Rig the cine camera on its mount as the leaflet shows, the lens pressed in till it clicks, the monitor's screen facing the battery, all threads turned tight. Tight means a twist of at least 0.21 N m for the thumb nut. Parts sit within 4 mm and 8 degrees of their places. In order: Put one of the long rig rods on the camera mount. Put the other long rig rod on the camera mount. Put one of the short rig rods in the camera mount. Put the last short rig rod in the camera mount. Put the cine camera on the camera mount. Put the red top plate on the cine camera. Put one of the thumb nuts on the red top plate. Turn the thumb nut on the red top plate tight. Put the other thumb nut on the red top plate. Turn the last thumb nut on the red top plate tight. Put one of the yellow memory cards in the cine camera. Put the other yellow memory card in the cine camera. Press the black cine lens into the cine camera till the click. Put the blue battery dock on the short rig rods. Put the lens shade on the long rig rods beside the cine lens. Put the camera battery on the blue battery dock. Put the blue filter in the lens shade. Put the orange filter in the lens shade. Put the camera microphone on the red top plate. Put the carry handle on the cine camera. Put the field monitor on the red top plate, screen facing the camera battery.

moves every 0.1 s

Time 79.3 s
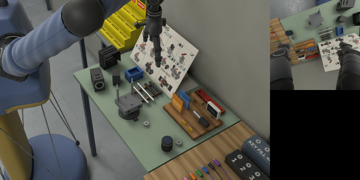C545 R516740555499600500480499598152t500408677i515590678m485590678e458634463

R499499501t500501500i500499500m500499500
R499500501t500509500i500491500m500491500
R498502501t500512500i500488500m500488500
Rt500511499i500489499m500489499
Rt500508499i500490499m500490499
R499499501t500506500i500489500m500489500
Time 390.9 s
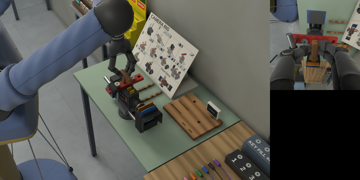C545 R482776558511598484584500554015t500480676i515518678m485518678e479643475

R498493501
R498494501
hold
hold
hold
R500502501501500499500e509512494
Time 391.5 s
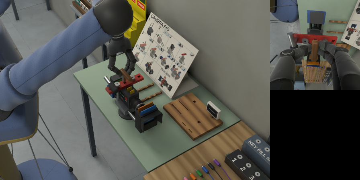C545 R482774558511598484584499554015t500480676i515518678m485518678e479643474

R500505500502500498500e517523490
R500507500502500498500e518525491
R500506500e513519495
R498503501e507511499
hold
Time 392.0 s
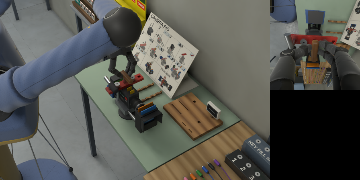C545 R483777558513598486584497553015t500480676i515518678m485518678e485651471

hold
hold
R499502501t500519492i500483493m500483493
R499503501t500507498i500494498m500494498e506510499
R499502501t500499500i500501500m500501500
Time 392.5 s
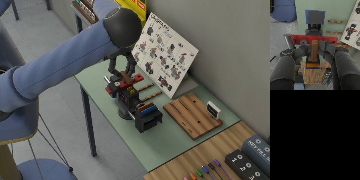C545 R482778558513598486584496553016t500480676i515518678m485518678e486652471

R499499501t500498500i500502500m500502500
R498492501t500497500i500503500m500503500e492487500
R498485501t500497500i500504500m500504500e483474500
R498480501t500493500i500507500m500507500e478468500
R498481500t500495500e478470500
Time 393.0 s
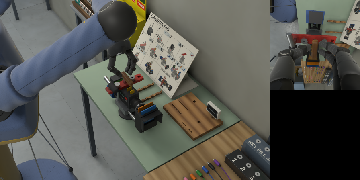C545 R482774558513598486584496554027t500474676i515524678m485524679e480644472

R500488500e486481499
hold
hold
R499499501
R500498501i500499499m500498499
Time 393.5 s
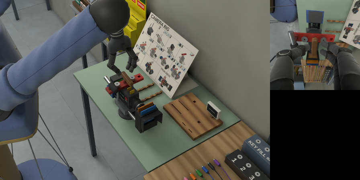C545 R483771558513598486584496553034t500471676i515528678m485528679e476639472

R510494498t500501500m500499499
R524491495501500500500i500499500m500499500
R541493491503500500500e504506478
R553499489e507510478
R558504488502499499500e510514483
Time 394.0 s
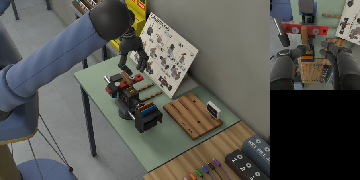C545 R498769554512599489584496554032t500472676i515527678m485526678e477641464

R559507489502499499500e511515486
R559509489e511516489
R557510488502500498500e512518492
R557511489e512518494
R558512488502500498500e513519497
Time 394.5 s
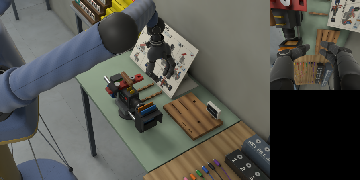C545 R529774548513599492584493554032t500472676i515526678m485526678e483649459

R558514488e514521500
R558514489502499499500e514522502
R558516489
R557516490502500498500e520536500
R555518489502500498500e521539501
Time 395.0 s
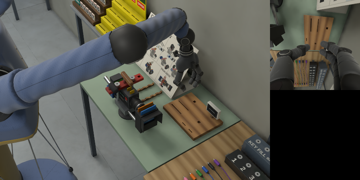C545 R560783542513599495584492554032t500472676i515526678m485526678e490661460

R555521488e518536506
R555525490502499498500e518538510
R550527492502499498500e519544507
R538528493502500498500
R525526495
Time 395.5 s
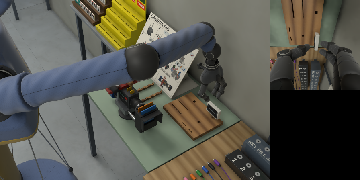C545 R587796535513599499583490554032t500472676i515526678m485526678e499679463

R511516499501500498500
hold
hold
hold
hold
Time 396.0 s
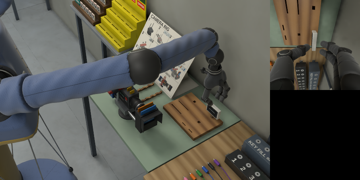C545 R589801535515599499583488554032t500472676i515526678m485526678e500683463

hold
R499500501
R499499501
hold
R499498501
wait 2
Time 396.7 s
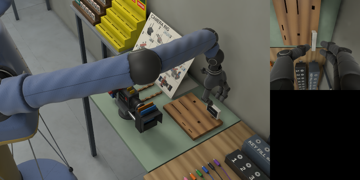C545 R590801535515599499583488554032t500472676i515526678m485526678e500683463

R499508501
R499517501
R499524501500501500500
R500522501
R499519501
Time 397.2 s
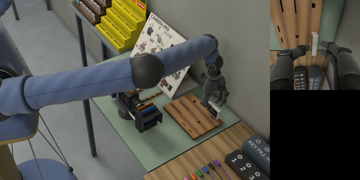C545 R590810535514599499584488553032t500472676i515526678m485526678e502689464

R499512501e503510505
R498506501
hold
hold
hold
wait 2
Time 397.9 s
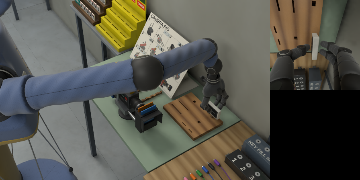C545 R590814535515599499584488553032t500472676i515526678m485526678e502691464

R498498500
hold
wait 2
Rt500504501i500495500m500494500
hold
Rt500505500i500495500m500494500
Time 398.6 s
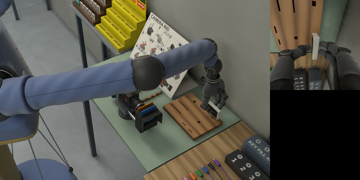C545 R590814535515599499584488553025t500475677i515523678m485523678e502691464

Rt500506500i500495500m500494500
Rt500506500i500495500m500494500
Rt500505500i500495500m500494500
Rt500501500i500495500m500499500
Rt500506498i500496499m500495498
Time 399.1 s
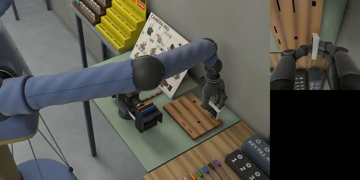C545 R590814535515599499584488553015t500480677i515518679m485517679e502691464

Rt500515494i500490496m500489495
Rt500524489i500484493m500482492
Rt500525488i500483492m500481492
Ri500482492m500481492
hold
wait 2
